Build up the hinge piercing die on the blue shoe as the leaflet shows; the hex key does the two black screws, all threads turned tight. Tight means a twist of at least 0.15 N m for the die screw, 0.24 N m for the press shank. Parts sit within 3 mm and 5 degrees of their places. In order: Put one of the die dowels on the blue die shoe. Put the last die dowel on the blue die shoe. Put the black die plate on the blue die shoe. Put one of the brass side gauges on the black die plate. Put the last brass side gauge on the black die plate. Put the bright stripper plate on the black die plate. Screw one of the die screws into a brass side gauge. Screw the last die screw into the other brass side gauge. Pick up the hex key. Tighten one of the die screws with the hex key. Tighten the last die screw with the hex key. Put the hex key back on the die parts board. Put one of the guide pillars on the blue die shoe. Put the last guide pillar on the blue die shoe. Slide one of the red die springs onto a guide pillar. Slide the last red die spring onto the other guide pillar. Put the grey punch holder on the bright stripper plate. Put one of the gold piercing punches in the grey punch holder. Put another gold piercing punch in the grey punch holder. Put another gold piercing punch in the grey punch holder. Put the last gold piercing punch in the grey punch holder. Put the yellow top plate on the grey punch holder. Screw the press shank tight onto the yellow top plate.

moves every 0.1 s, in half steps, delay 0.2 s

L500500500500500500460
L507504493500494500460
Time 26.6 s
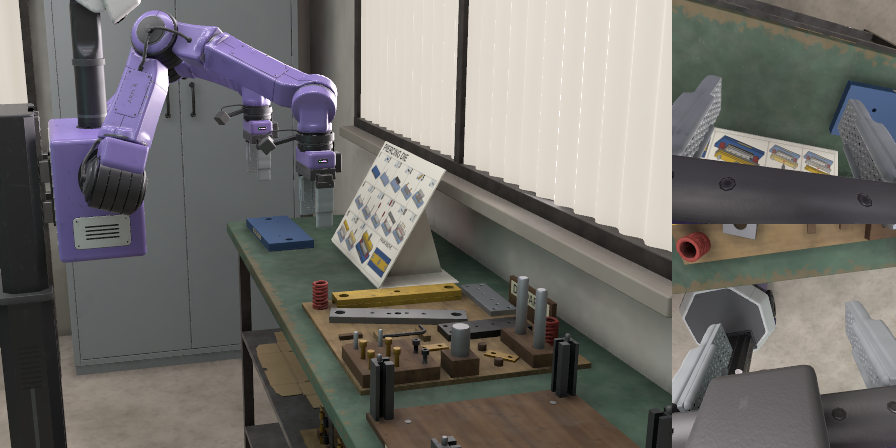C515 R489600642500600500531500405094e415520674 L453601751500600500469500595094e393538808

L519512485500486500460
L538524470500476500467
L555536457500464500500
L574546442500452500500
L589556431500442500500
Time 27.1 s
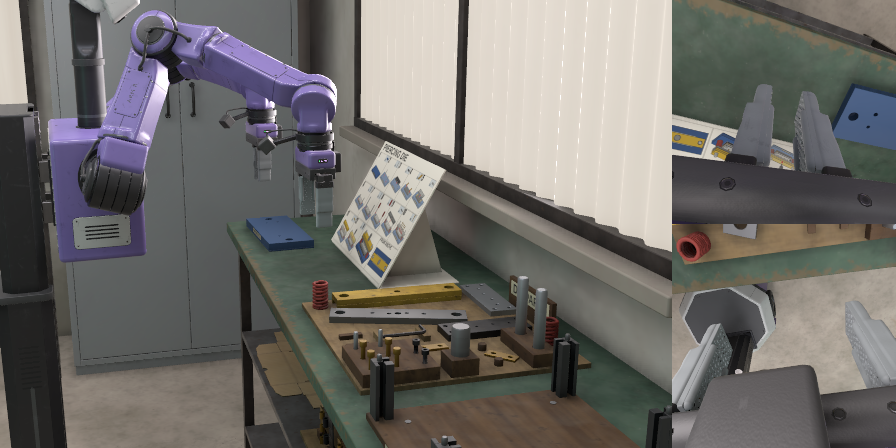C515 R488600642500600500531500405094e415520674 L457604748500600500461500592021e395539806

L595562426499438499500
L595562426500438497500
L585556433500444497500
L572546442500452497500
L554534455499464499500
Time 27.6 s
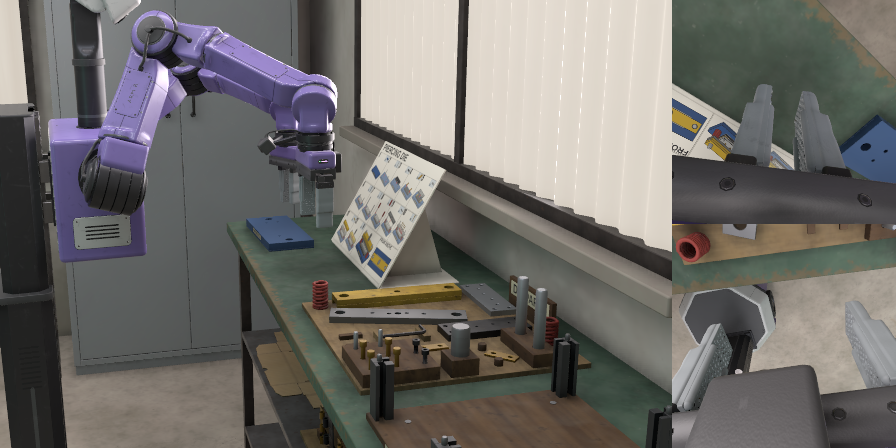C515 R489601642500600500531500405094e415520674 L474615734499600500429499570021e412544791

L539524469499474499500
L523514481499484499500
hold
hold
hold
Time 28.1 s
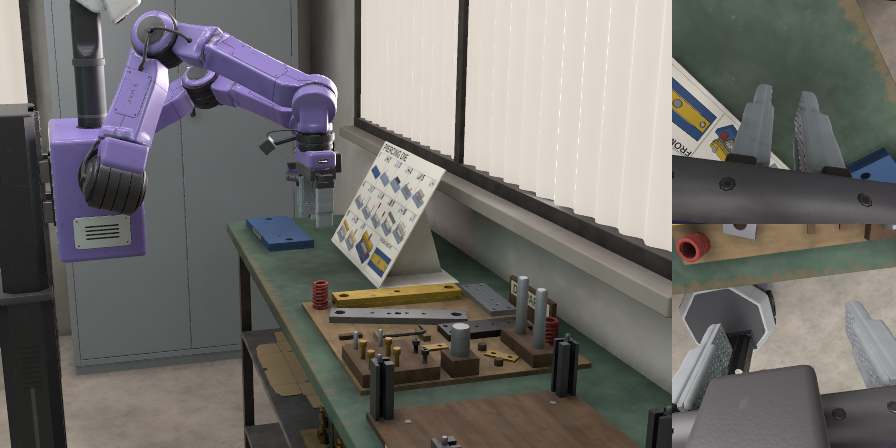C515 R489601642500600500531500405094e415520674 L484621727499600500415499553021e420551780

hold
Re496496490
Re493488474
Re490484460
hold
hold
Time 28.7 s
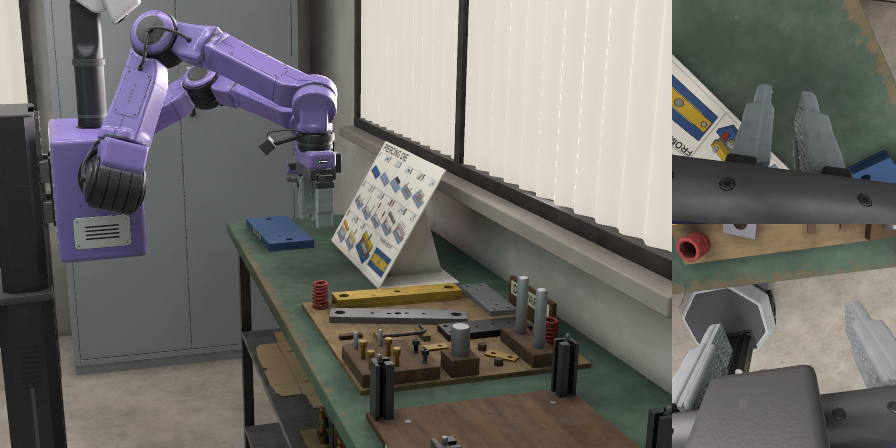C515 R489601642500600500531500405094e415519672 L484621727500600500415500552021e420552779

hold
hold
hold
B500500498
B500500492
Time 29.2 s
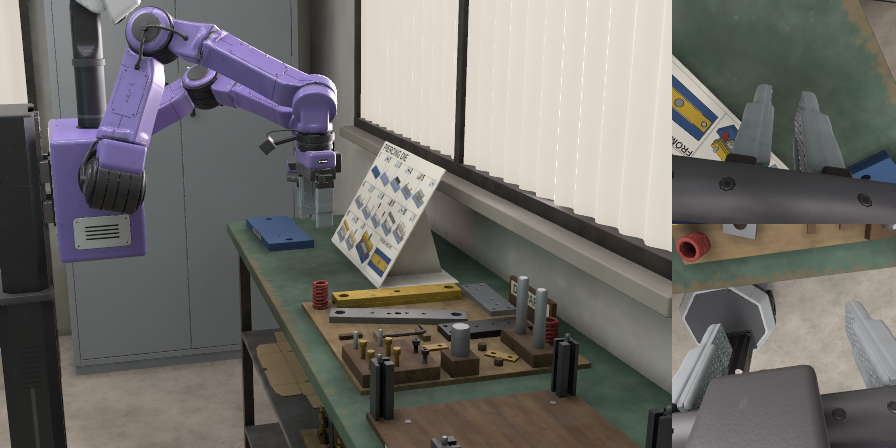C515 R489601642500600500531500405094e414518668 L484621727500600500415500552021e420552779

B500500483
B500500474
R499500496 L500500497 B500500467
B500500459
B500500452
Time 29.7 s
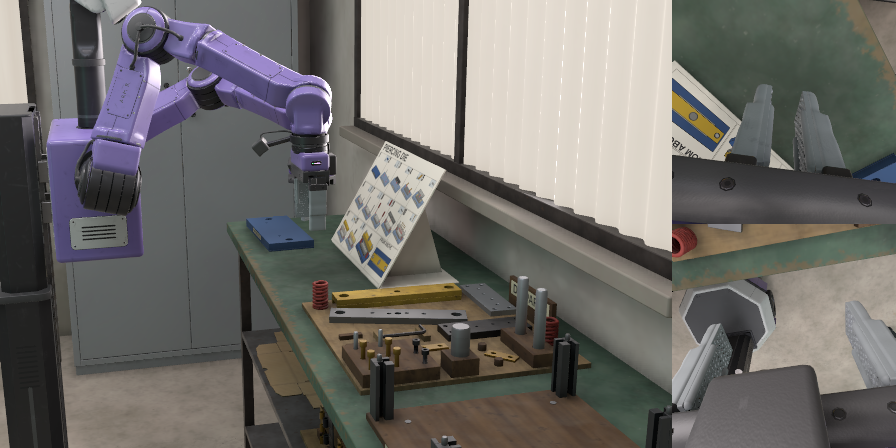C515 R485600635500600500526500403094e413518666 L485621720500600500418500557021e423552777

B500500445
R499500499 B500500440
L500500497 B500500434
B500500428
B500500423
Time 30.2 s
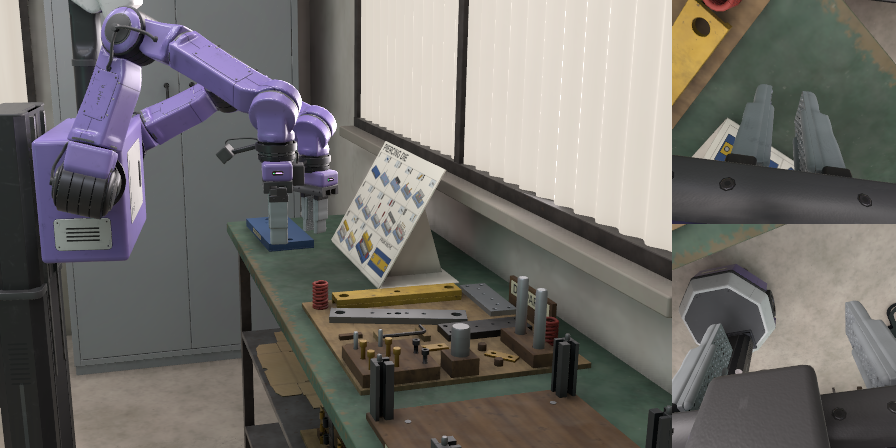C515 R471600612500600500507500400094e406518657 L487621696500600500430500571021e436552764

B500500420
B500500417
B500500414
R497500500 B500500412
B500500412
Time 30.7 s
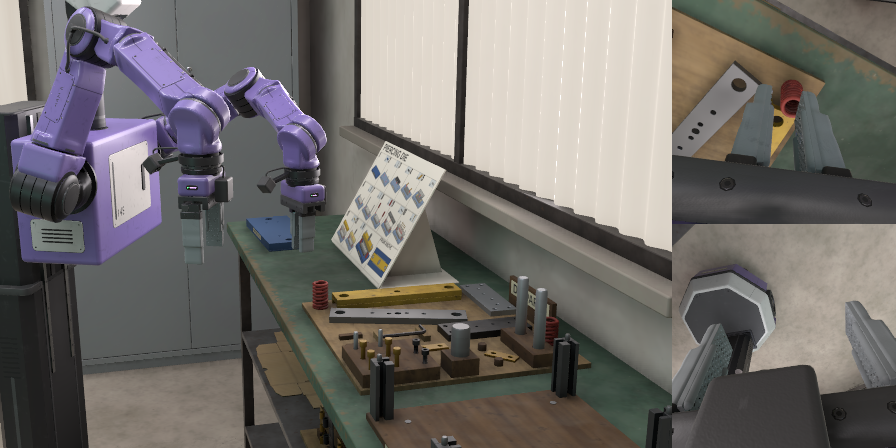C515 R441601585500600500479500402094e392518646 L480621661500600500452500588021e450552741

B500500411
B500500412
B500500413
B500500415
B500500418
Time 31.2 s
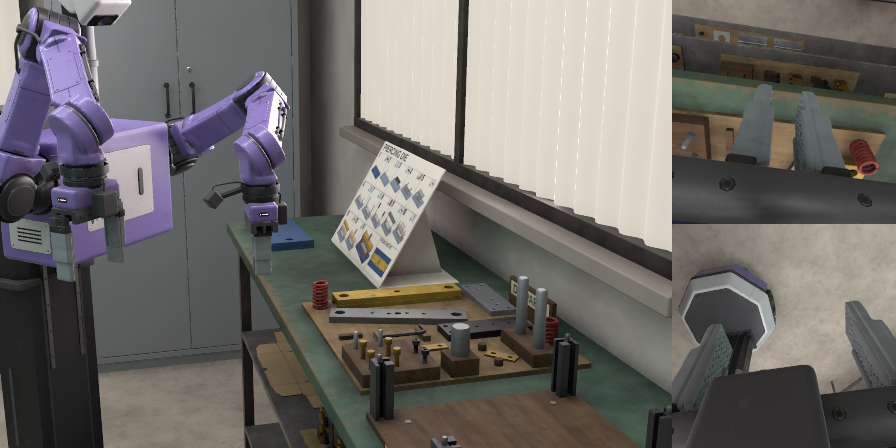C515 R401601565500600500450500414094e373517639 L462621625500600500482500598021e458552711

B500500422
R501498501 B500500426
B500500431
B500500437
B500500443
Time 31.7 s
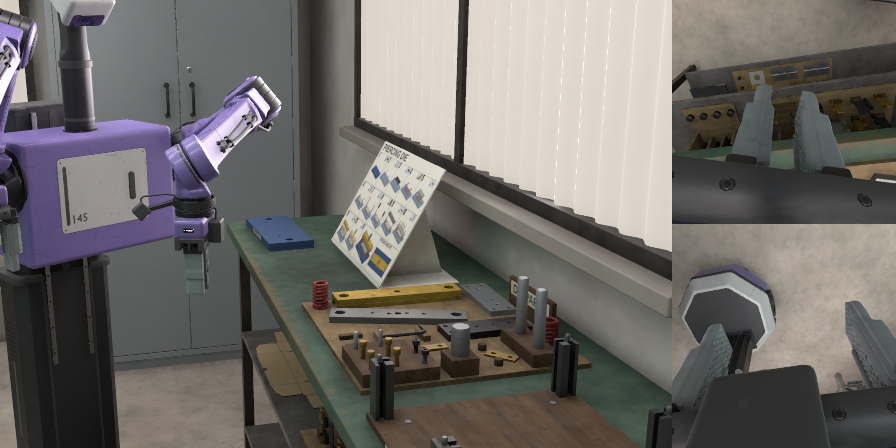C515 R362601559500600500428500431094e355517638 L437621600500600500510500599021e457552682

B500500449
R503500500 B500500457
L501498501 B500500464
B500500472
B500500479
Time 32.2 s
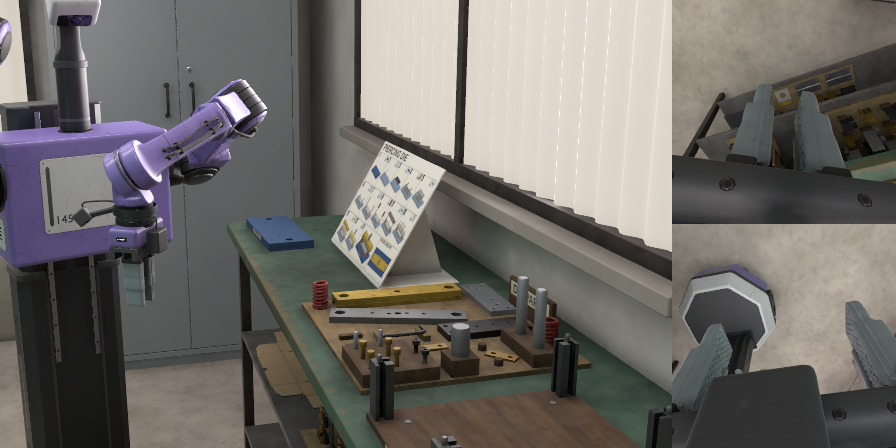C515 R335601561500600500416500446094e343517640 L416621587500600500528500596021e451552663

L503500500 B500500488
R503498500 L504500502 B501500495
B508500500
B520500500
B534500500
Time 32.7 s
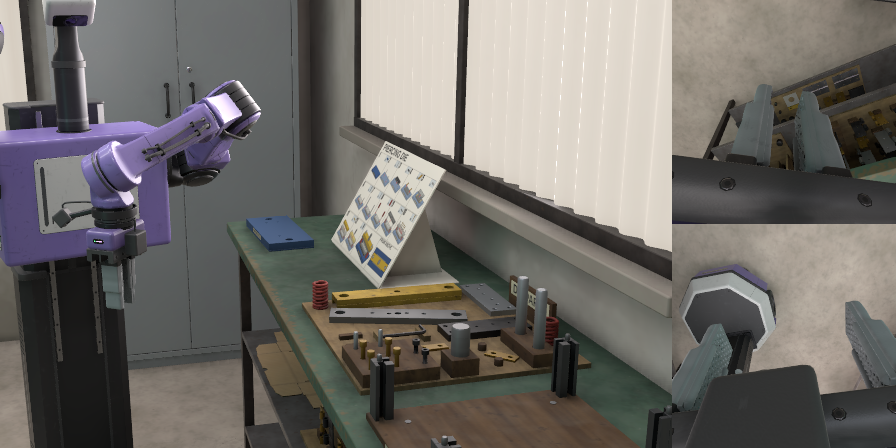C515 R328600562500600500413500450094e339518641 L411621584500600500534500594021e449552657

B545500499
B555500499
L500502497500500500500 B562500499
L500500500 B566500499
B567500498
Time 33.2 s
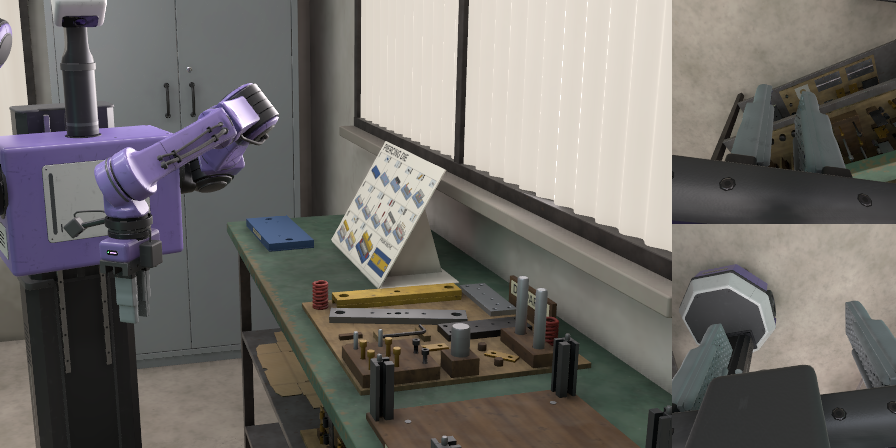C515 R339600544500600500413500450094e348518625 L421621566500600500534500594021e458552642

B567500498
B563500498
B557500498
B548500498
B537500499
